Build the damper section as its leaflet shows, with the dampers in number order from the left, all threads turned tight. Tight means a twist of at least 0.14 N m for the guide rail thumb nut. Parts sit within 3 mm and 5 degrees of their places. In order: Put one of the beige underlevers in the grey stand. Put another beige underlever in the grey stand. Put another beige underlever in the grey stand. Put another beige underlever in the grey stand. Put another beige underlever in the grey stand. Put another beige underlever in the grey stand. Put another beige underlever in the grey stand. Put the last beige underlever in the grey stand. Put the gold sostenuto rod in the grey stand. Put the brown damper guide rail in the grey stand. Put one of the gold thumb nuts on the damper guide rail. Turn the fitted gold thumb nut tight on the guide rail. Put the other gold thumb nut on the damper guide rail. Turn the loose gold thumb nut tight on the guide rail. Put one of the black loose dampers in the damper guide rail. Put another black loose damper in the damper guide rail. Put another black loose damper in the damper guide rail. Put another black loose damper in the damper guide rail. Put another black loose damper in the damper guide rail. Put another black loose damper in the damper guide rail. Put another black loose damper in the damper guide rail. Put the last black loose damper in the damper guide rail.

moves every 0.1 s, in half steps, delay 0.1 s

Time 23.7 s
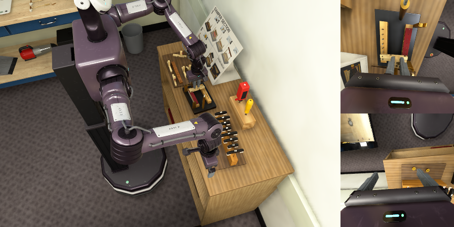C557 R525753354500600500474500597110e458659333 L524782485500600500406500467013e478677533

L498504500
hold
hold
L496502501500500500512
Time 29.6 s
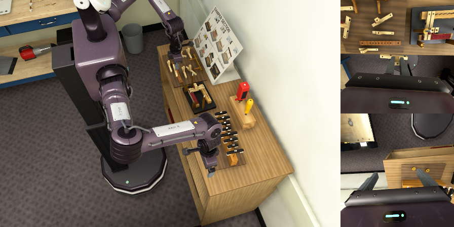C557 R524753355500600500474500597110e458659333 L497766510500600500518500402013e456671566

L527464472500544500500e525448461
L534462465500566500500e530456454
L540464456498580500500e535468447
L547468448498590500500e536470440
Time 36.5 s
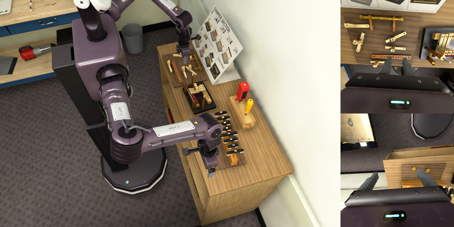C557 R525753355500600500474500597110e458659333 L508774529500600500523500403030e454671568

L491554518500500500500
L494540509
L497524505
L498512500
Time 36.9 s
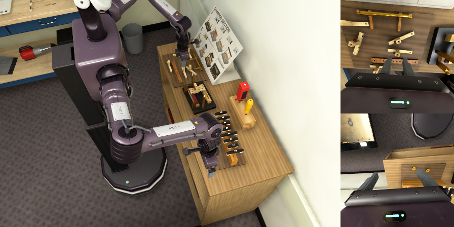C557 R525753355500600500474500597110e458659333 L506784532500600500524500403030e453677569

hold
hold
hold
L498510502
L498520502e511504492
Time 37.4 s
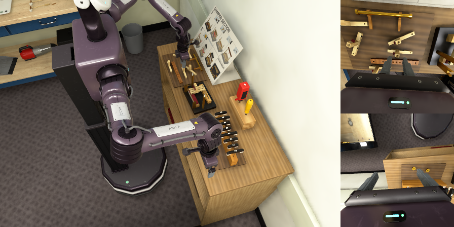C557 R525753355500600500474500597110e458659333 L506785532500600500524500403030e454678569

L498524502
L500522502
L498518502
L498510502500500498470
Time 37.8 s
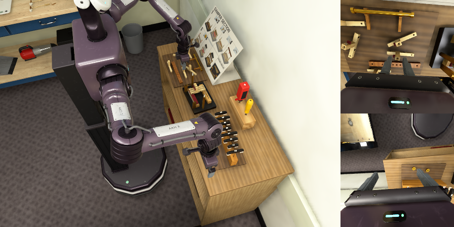C557 R525753355500600500474500597110e458659333 L507790532500600500524500403030e455680567

hold
L496500501500500500500
hold
hold
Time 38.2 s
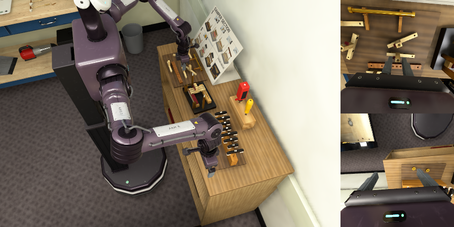C557 R525753355500600500474500597110e458659333 L507792532500600500523500403014e455680567

hold
L498496502
L498482502
L498464500
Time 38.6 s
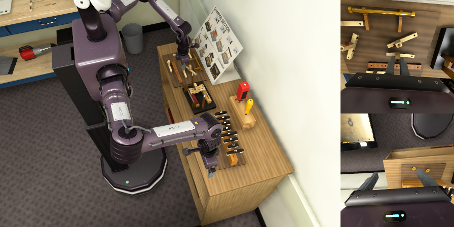C557 R525753355500600500474500597110e458659333 L507791533500600500523500403013e455680567

L496432501
L498402500
L500394490
L504404479
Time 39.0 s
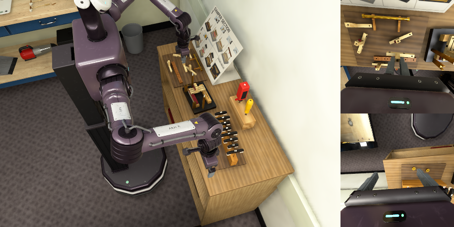C557 R525753355500600500474500597110e458659333 L507774532501600500524500403013e452674570

L509428472500494502500e511462484
L512452465500486502500
L513466461500472500500
L514472455500454500500e531482468
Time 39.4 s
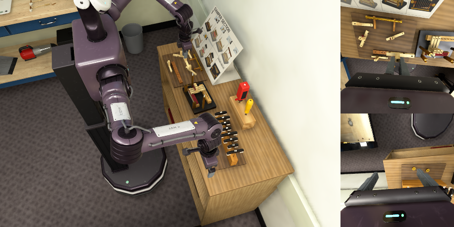C557 R525754354500600500474500597110e458659333 L509760525500600500531500405013e453666567

L517476442500434500500e539480458
L523478428500418500500e545478447
L526480420500410500500e548484440
L528478419500408498500e545486437
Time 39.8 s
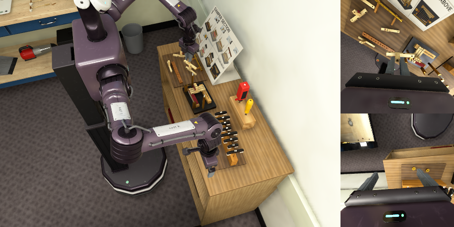C557 R525753355500600500474500597110e458659333 L515754508500600500581501442013e463661555

L528478419500406498500e542484431
L526478422500408500500e539484427
L523484428498418500500e532486431
L521490437498430498500e527496440
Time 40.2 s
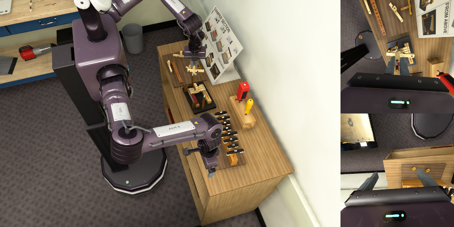C557 R525753354500600500474500597110e458659333 L521751493499600500600501499013e470658544

L515498448500450498500
L512510455500470500500
L511536461500486500500
L512560467
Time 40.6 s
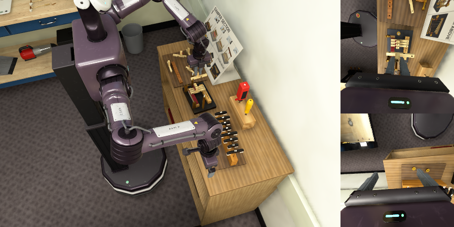C557 R525753355500600500474500597110e458659333 L525752481500600500595500531013e475659533

L506586480
L501598494
L496582501
L494558503
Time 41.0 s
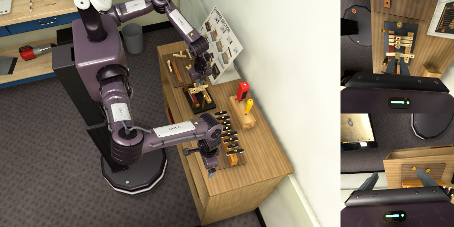C557 R525754354500600500474500597110e458659333 L527771477499600500595501532013e479670527

L496532503
L496516503
L498504500
L496500501500498500500
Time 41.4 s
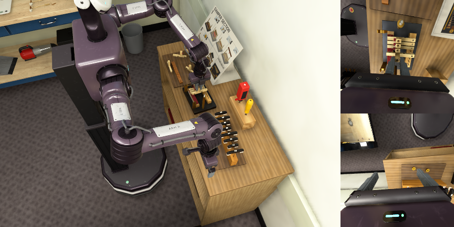C557 R525753355500600500474500597110e458659333 L527778477500600500595500532013e480676526

hold
hold
hold
L497500505
L495500507
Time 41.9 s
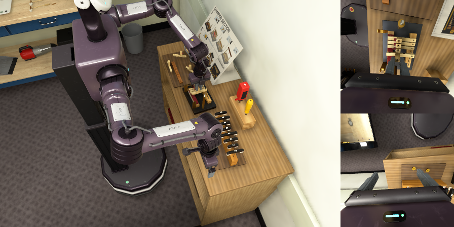C557 R525753355500600500474500597110e458659333 L527778477500600500595500533013e480676526

L495502507
L495504507
L495508507
L496510503
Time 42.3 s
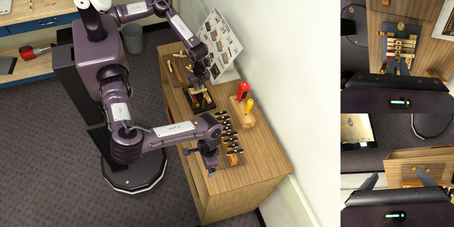C557 R525753355500600500474500597110e458659333 L526780478500600500595500533013e480676527

L496510501
L498508500
L498508500
L498508500
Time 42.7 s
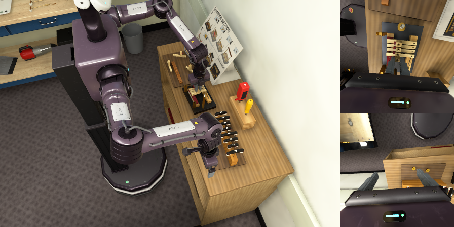C557 R525753355500600500474500597110e458659333 L526782479500600500594500533013e480678526

L498508500
L498508500
hold
L498498500
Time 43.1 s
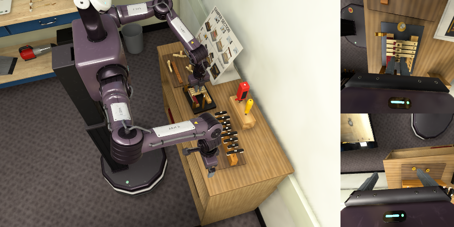C557 R525753355500600500474500597110e458659333 L526783479500600501595500532013e480679526

hold
hold
hold
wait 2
L498498500498500500512
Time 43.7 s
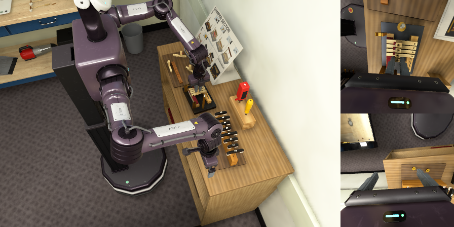C557 R525753355500600500474500597110e458659333 L526783479500600501595500532013e480679526

hold
L498498500500500498500
hold
hold
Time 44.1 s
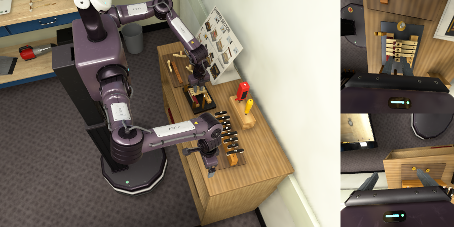C557 R525753355500600500474500597110e458659333 L526783478500600500595500532025e480679526

L496484503
L494464503
L496436509
L495414517500500500505
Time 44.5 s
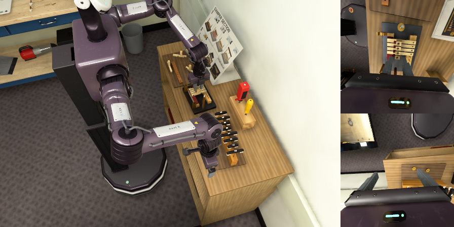C557 R525754355500600500474500597110e458659333 L526775479500600500595500532025e479674529

L491422530500504500500
L490446543500508500500
L490468553500520502500
L488484563500538502500e480472534
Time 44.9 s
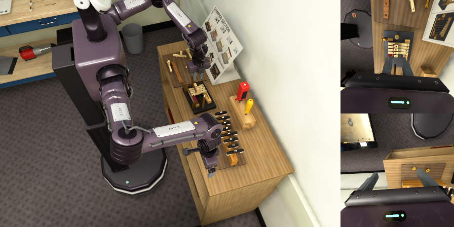C557 R525753355500600500474500597110e458659333 L525763488500600500597500525031e475666537

L485496582500558500500e472472546
L481502601500576500500e465474553
L478506612500588500500e461476554
L479508614500592500500e461478550
